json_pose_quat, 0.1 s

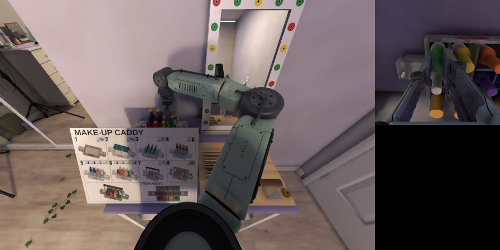R 736 89 95, 1 -3 -100, -1 100 -3, 16. Base. Camera 238 0 555, 72 0 -70, 1 -100 0
{"arm": {"position": [0.736, 0.089, 0.095], "rotation": [0.005, -0.004, 1.000, -0.014], "gripper": 0.016}, "base": [0.000, 0.000, 0.000]}

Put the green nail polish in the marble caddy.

{"arm": {"position": [0.736, 0.089, 0.092], "gripper": 0.010}}
